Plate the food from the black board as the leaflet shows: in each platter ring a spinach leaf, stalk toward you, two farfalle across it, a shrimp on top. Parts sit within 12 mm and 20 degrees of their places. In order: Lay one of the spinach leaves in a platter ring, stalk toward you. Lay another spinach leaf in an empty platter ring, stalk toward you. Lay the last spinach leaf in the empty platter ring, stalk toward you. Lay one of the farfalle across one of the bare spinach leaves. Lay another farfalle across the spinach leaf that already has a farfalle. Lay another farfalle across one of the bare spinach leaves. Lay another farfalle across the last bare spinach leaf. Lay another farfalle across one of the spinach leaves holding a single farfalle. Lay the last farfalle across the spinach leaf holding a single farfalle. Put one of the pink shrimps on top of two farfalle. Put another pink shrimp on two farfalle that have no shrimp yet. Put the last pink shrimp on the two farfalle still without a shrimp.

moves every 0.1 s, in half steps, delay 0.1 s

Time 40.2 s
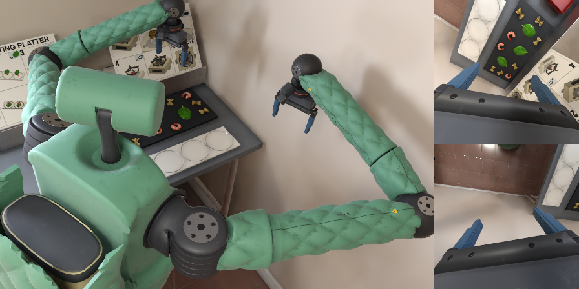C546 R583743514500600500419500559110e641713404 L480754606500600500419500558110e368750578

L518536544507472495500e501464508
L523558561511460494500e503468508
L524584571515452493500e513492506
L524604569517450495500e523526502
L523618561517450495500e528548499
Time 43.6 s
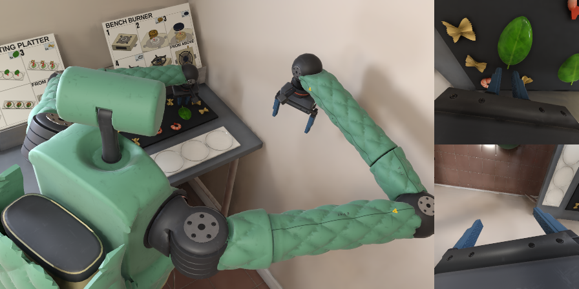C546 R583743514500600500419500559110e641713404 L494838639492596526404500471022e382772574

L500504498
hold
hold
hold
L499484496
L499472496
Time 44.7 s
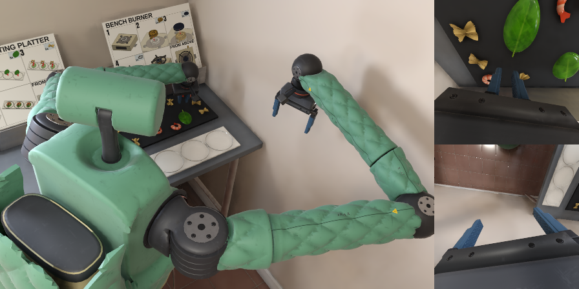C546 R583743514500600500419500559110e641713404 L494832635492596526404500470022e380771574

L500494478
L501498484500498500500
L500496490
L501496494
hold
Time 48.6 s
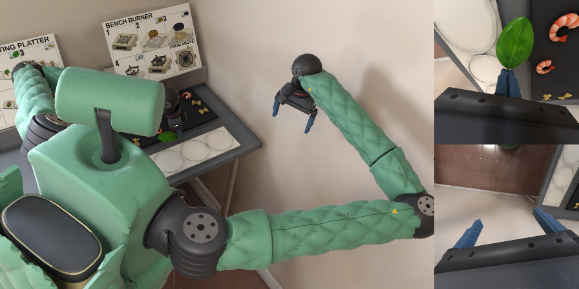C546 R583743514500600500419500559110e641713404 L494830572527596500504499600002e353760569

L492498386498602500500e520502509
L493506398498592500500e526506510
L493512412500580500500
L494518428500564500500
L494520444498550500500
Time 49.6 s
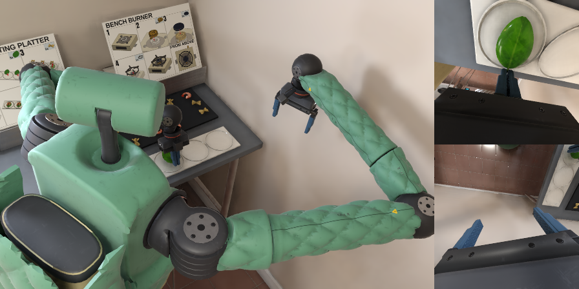C546 R583743514500600500419500559110e641713404 L492835542515596477584500555002e360762571

hold
L499516496
L499532494
L499530494
L499516496
L500504498502500500500
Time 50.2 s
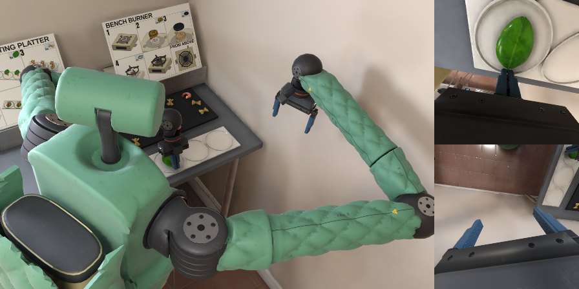C546 R583743514500600500419500559110e641713404 L492840541515596477584500555002e360765570

hold
L500498498
hold
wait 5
L500498498500500500519
hold
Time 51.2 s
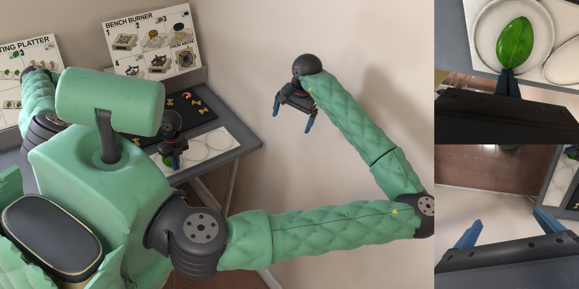C546 R583743514500600500419500559110e641713404 L492841541515596477584500555002e360765570

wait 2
L500498498
hold
L500490498
L500476498
L493462505
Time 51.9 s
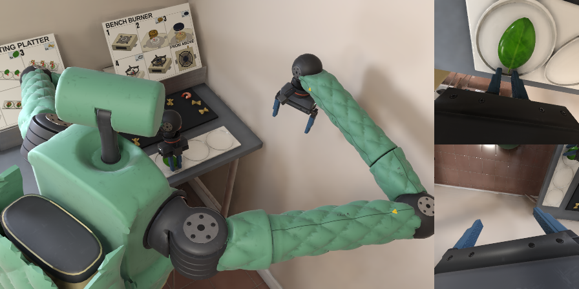C546 R583743514500600500419500559110e641713404 L492840541515596477584500555021e360764570

L483452517
L462456539500498500500
L440468563500496500500e445456489
L423480584e434452483
L417488593500496500500e431456477
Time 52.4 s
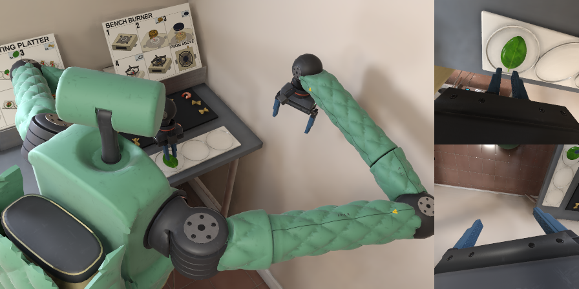C546 R583743514500600500419500559110e641713404 L482830552516596477583500556021e347753567

L417496594e439464476
L418498591500496502500
L422498589
L434500574500498500500
L444502564502498500500
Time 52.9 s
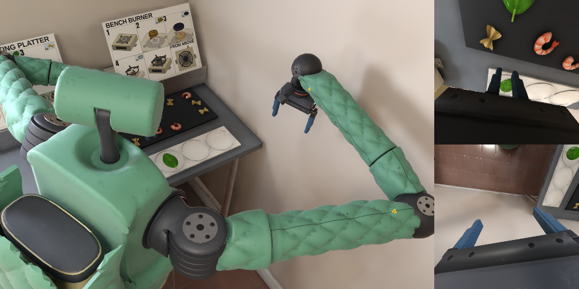C546 R583743514500600500419500559110e641713404 L460830576516596477581500558021e331744560

L456504550502498500500
L467502534
L477502522
L490500510
L496498501
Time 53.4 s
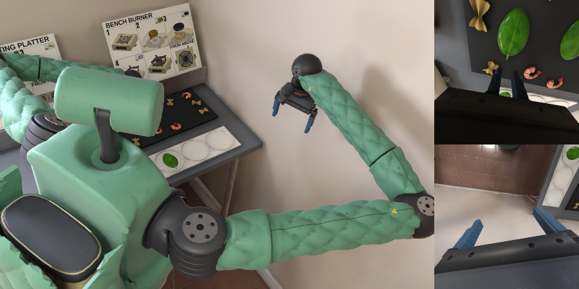C546 R583743514500600500419500559110e641713404 L451831587517596478581500559021e327742558

hold
hold
L500496498
hold
L500500498
L497516496
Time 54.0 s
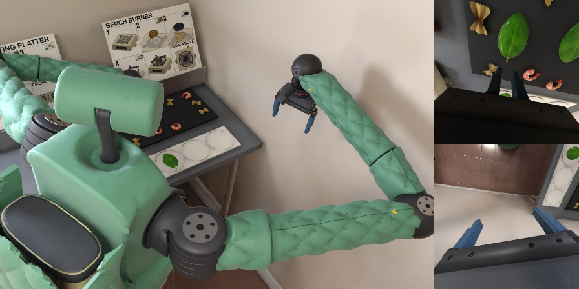C546 R583743514500600500419500559110e641713404 L450831587516596478581500559021e327742557

L497532496
L497536496
L497528496500502500500
L497518496
L500508498
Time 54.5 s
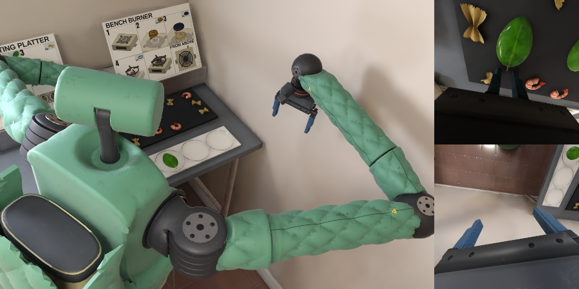C546 R583743514500600500419500559110e641713404 L449840587516596478581500558021e328745558

L502502498
hold
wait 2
L500496498500500500478
hold
hold
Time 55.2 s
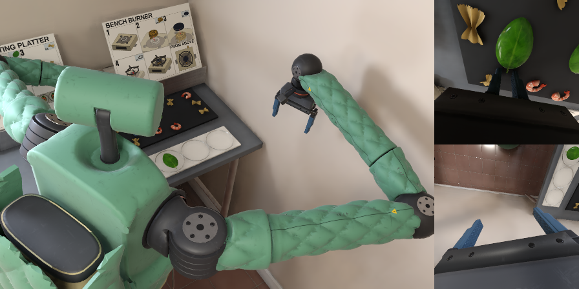C546 R583743514500600500419500559110e641713404 L450840587516596478581500558005e328745558

hold
L501498496
hold
hold
hold
L500484498e510496508
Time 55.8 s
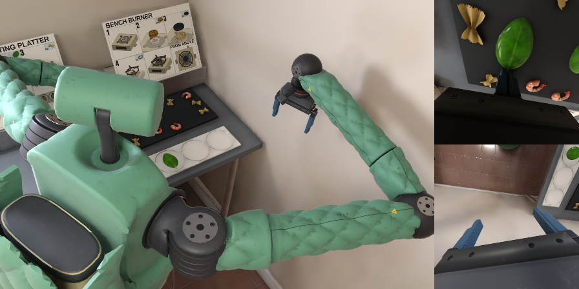C546 R583743514500600500419500559110e641713404 L450840587516596478581500558002e328745558

L503468495
L517454491
L533452482
L566460468
L594474457
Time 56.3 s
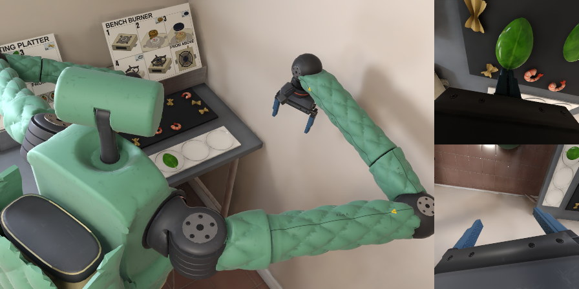C546 R583743514500600500419500559110e641713404 L455832585516596478581500559002e331744560

L609488451500502500500
L615494448e599544546
L617498447500502500500e607544544
L617496447e613542541
L613498448
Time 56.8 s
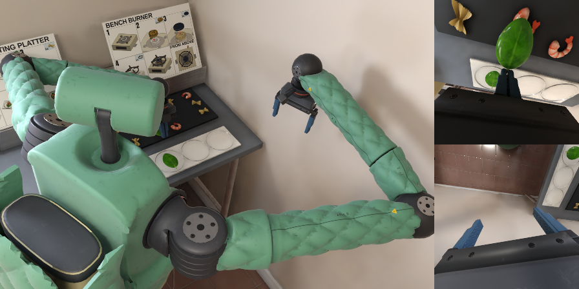C546 R583743514500600500419500559110e641713404 L484830573515596477582500557002e355754571

L607498449502502500500
L599504452
L588510458
L568516470
L552518475
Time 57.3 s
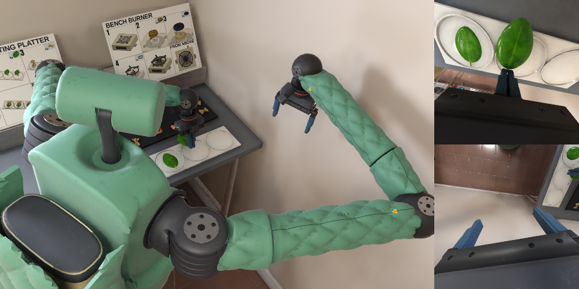C546 R583743514500600500419500559110e641713404 L510832562515596478582500557002e378764576

L533516482500502498500e547516504
L520510488
L509500494
hold
hold
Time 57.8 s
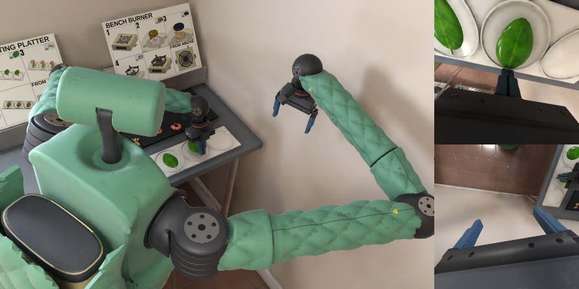C546 R583743514500600500419500559110e641713404 L517835559515596477583500556002e383766577

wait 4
L498498498
hold
hold
hold
L502514502
L502530502
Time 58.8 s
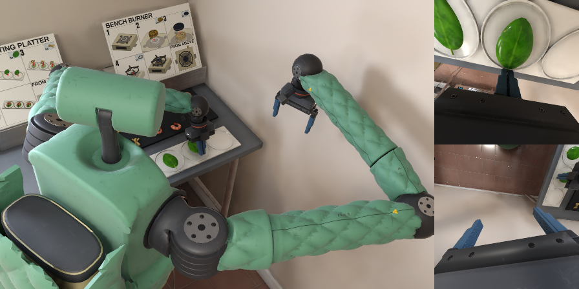C546 R583743514500600500419500559110e641713404 L517836559515596477583500556002e383766577

L502530502
L500516500
hold
hold
L500498498
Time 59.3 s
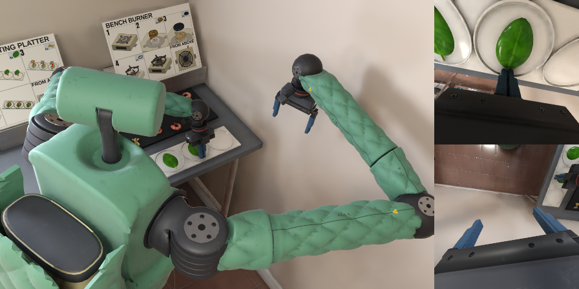C546 R583743514500600500419500559110e641713404 L518841560516596477583500556002e384768576

L500498498
hold
hold
L498498498500500500519
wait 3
L500498498
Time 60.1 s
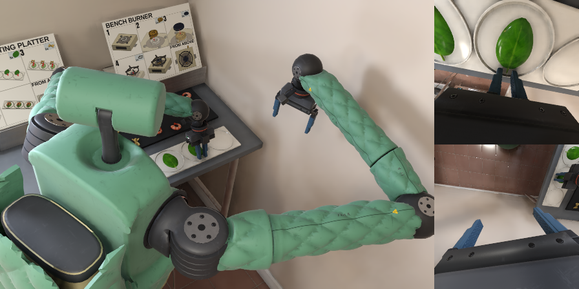C546 R583743514500600500419500559110e641713404 L518841560516596477583500556021e384768576

hold
hold
L500496498
L500488498
L500476498
L491462506502498502500
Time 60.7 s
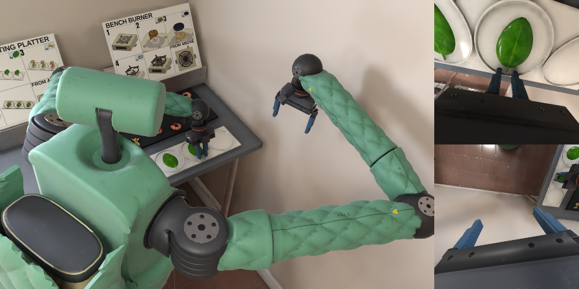C546 R583743514500600500419500559110e641713404 L518839560515596477583500556021e384767576

L479452518505496503500
L459452544509492507500
L435464570514488510500
L418480587516486511500e451462500
L407492599517484513500e449462499
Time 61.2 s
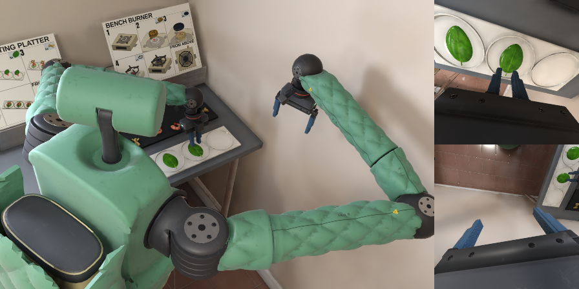C546 R583743514500600500419500559110e641713404 L505830573510599487578500562021e373759577

L406496599517484515500
L406498600517484517500
L407496597517484515500
L405498598517484517500
L405496598517484517500e473478495
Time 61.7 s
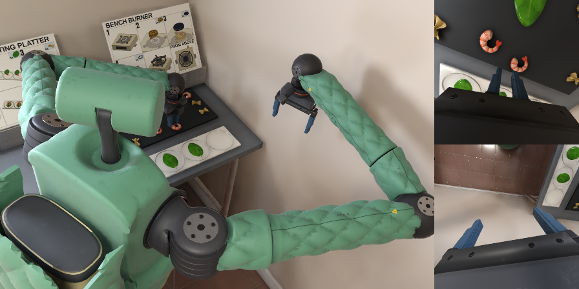C546 R583743514500600500419500559110e641713404 L480830600497600502568500573021e359751574

L407494597517484517500e481478497
L414496590515486518500e487484498
L422502578513488516500
L436506564511490514500
L448514552510490510500
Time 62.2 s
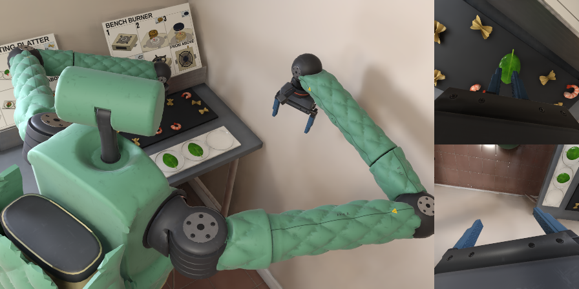C546 R583743514500600500419500559110e641713404 L458831622482597513558500581021e352746572

L465518534507494507500
L477522522505496505500
L488524510503498504500
L494526503
L500522498
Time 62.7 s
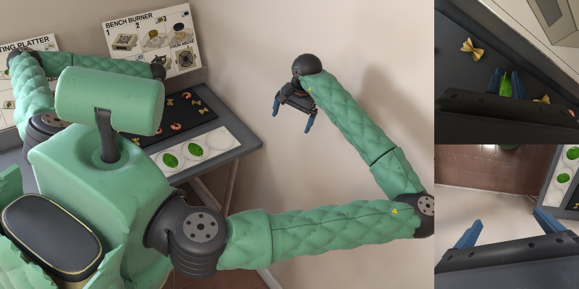C546 R583743514500600500419500559110e641713404 L452838628477596515555500583021e352748572

L501514496
L501504496
hold
hold
L500496498
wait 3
L501496496
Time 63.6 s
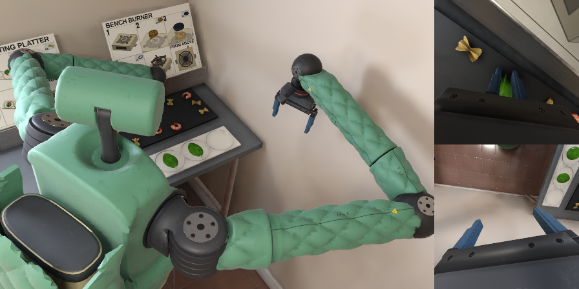C546 R583743514500600500419500559110e641713404 L452840628477596515555500583021e353749572

hold
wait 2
L502494498500500500478
hold
L500496498
hold
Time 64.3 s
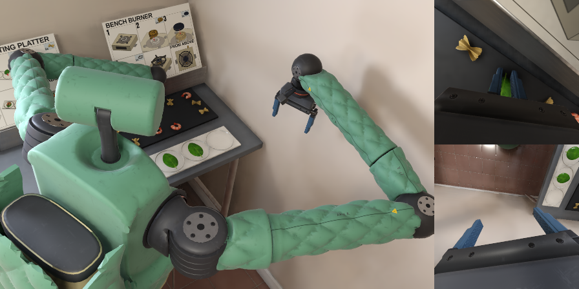C546 R583743514500600500419500559110e641713404 L452840628477596515556500583003e353749572

hold
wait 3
L501482496
L503468495500498500500
L514456487500486500500e522492512
L532452476500470500500
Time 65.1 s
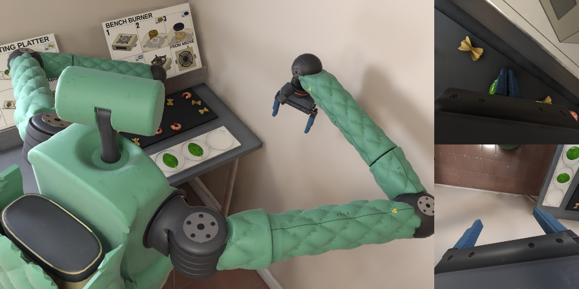C546 R583743514500600500419500559110e641713404 L452836628477596515554500584002e353747572

L564460459500444502500
L589472442500420502500
L604488433500408500500
L609494428500402500500e603542521
L613498428500400500500e604542517
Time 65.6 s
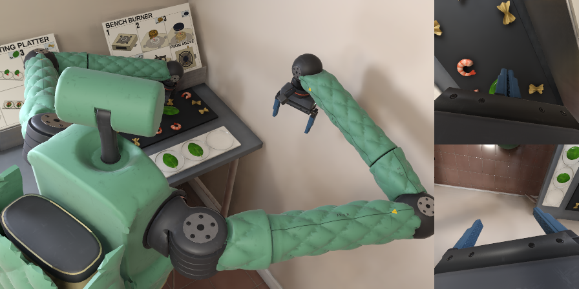C546 R584744514500600500419500559110e641713404 L473829615473596498493500600002e372754578

L612496430500402500500e595546508
L611498428500400500500e590550503
L615496427502398498500e585548500
L618496429502398498500e583548496
L618498431500400498500e576548491
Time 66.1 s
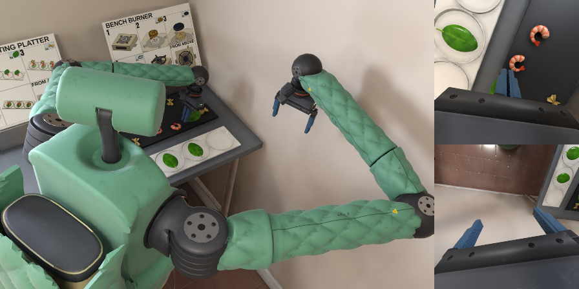C546 R583743514500600500419500559110e641713404 L503829598484596478417499556002e391765578

L617498435500400498500e573548489
L611498438500404498500e567546486
L600504444502414498500e560542486
L585510453502426500500e554536485
L569516462500438498500e548534486
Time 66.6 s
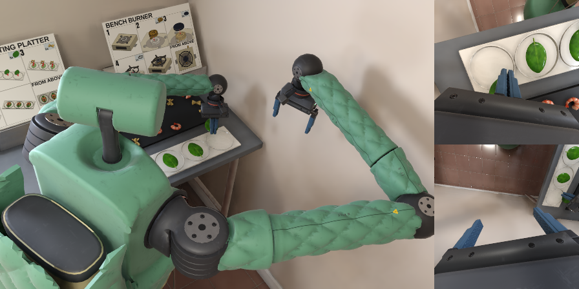C546 R584743514500600500419500559110e641713404 L533830582506596473403499475002e405775576

L554518472500452498500
L535516482502466500500
L520508488502480500500
L507502495
hold
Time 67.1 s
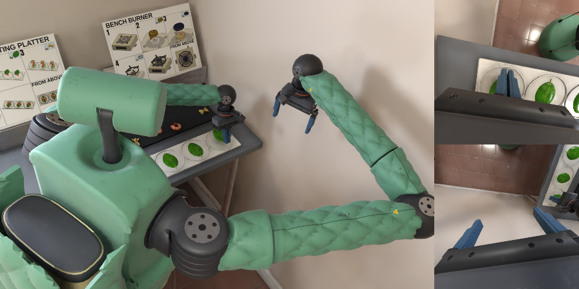C546 R584743514500600500419500559110e641713404 L544835577515596477417500445002e410780574

hold
hold
hold
L496498501
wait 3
L496514499
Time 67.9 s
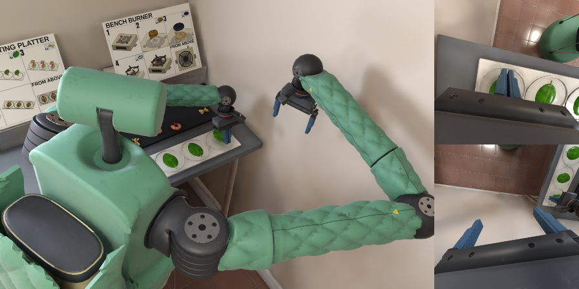C546 R584743514500600500419500559110e641713404 L544835577515596477417500445002e409780574

L496530499
L496530499
L498518498
L498506498
hold
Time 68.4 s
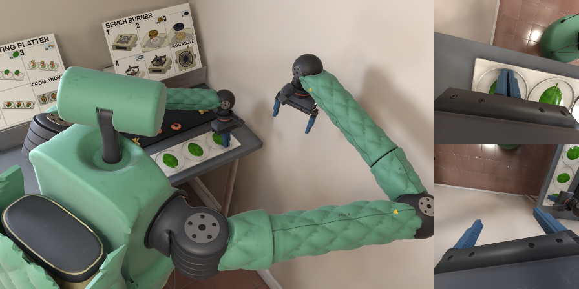C546 R584743514500600500419500559110e641713404 L543841577515596477417500445002e409782572

hold
L498496498500500500519
hold
hold
hold
hold
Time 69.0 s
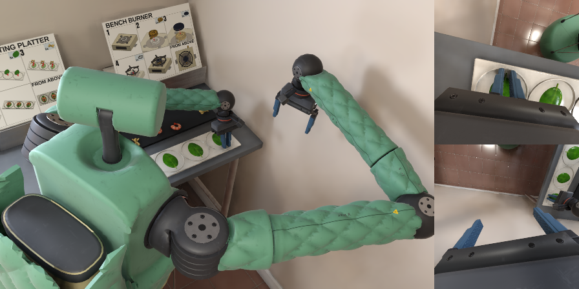C546 R584743514500600500419500559110e641713404 L543841577515596477417500445021e409782572

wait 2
L498496500
L498488500
L498476498
L491464506500506500500
L479454518502516500500
